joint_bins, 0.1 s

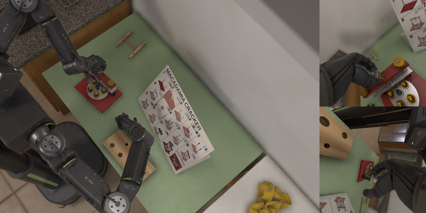R joints 82 89 -102 122 131 -49 -141, 380 -247 155, 58 41 -71, -66 74 -11, 44, tips 13 11 104, 20 67 106, 5 68 106, -8 34 55, -18 32 50. L joints 123 10 -126 125 66 -66 126, 424 6 190, -1 1 -100, -100 -9 1, 21, tips 13 -23 105, 20 -55 106, 5 -56 106, -8 -33 53, -17 -33 48. Torso joints 738. Base. Camera 155 -612 1550, 25 21 -94, 74 -67 4

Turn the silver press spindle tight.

128 128 128 128 128 128 127 140 128 128 128 128 128 128 128 128 128 128 128 128 128 128 128 129 139 122 126 123 161 84 19 128 128 128 128 128 128 128 128 128 128 128 127 128 128 128 128 128 128 128
